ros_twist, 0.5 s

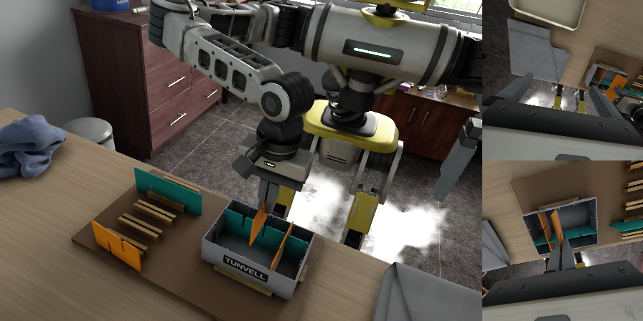R 443 -91 897, 0 0 -100, -5 -100 0, 2. L 510 176 1080, 0 0 -100, 0 -100 0, 110. Base. Camera 858 -4 1311, -75 -26 -61, -39 92 9

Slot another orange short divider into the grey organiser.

right_twist: {linear: {x: 0.001, y: -0.002, z: -0.032}, angular: {x: 0.00, y: 0.00, z: 0.00}}
right_gripper: {position: 0.000}
left_twist: {linear: {x: 0.000, y: 0.000, z: 0.000}, angular: {x: 0.00, y: 0.00, z: 0.00}}
left_gripper: {position: 0.110}
cmd_vel: {linear: {x: 0.000, y: 0.000}, angular: {z: 0.000}}
